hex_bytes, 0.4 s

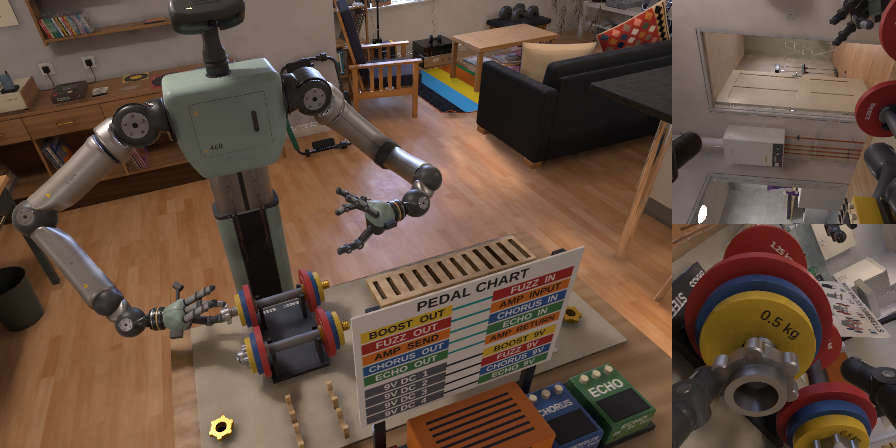R -369 866 839, 99 5 14, 10 -92 -38, 72, tips 0 -47 145, 23 99 132, 0 43 147, -23 103 129. L -39 690 920, -86 -4 -50, -3 100 -3, 100, tips 0 60 145, 23 -102 129, 0 -58 146, -23 -102 129. Base. Camera 980, -5 59 81, 100 8 0

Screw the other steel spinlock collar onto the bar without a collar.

91897B7E57E88027A08978008197FF8008008008008008008008008008077FD800800800800348800800800800800800800800800800800800800800800
